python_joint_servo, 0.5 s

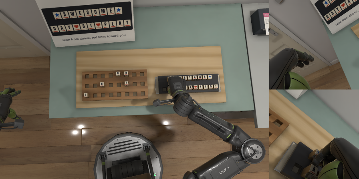R joints 82 76 -79 124 58 -74 61, 455 -321 63, 0 -1 -100, 99 -17 0, 5, tips 16 32 124, 16 59 126, 7 45 62, -10 43 56, -22 42 51. L joints 95 63 -59 106 77 -96 38, 481 312 244, 0 0 -100, -100 0 0, 96, tips 15 12 123, 21 -106 124, 4 -106 125, -13 -107 122, -28 -104 102. Torso joints 292. Base. Camera 329 -125 1060, 15 -3 -99, -20 -98 -1
right.servo_j([1.435, 1.318, -1.385, 2.160, 1.011, -1.298, 1.065])
right.gripper.move(0.005)
right.move_thumb(0.016, 0.032, 0.124)
right.move_index(0.016, 0.059, 0.126)
right.move_middle(0.007, 0.045, 0.062)
right.move_ring(-0.010, 0.043, 0.056)
right.move_little(-0.022, 0.042, 0.051)
left.servo_j([1.662, 1.096, -1.027, 1.845, 1.347, -1.674, 0.670])
left.gripper.move(0.096)
left.move_thumb(0.015, 0.012, 0.123)
left.move_index(0.021, -0.106, 0.124)
left.move_middle(0.004, -0.106, 0.125)
left.move_ring(-0.013, -0.107, 0.122)
left.move_little(-0.028, -0.104, 0.102)
torso.move(0.292)
base.move(0.000, 0.000, 0.000)

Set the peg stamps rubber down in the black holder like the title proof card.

right.servo_j([1.423, 1.319, -1.391, 2.161, 0.997, -1.286, 1.072])
right.gripper.move(0.000)
right.move_thumb(0.017, 0.047, 0.120)
right.move_index(0.018, 0.044, 0.121)
right.move_middle(0.006, 0.045, 0.062)
right.move_ring(-0.011, 0.043, 0.056)
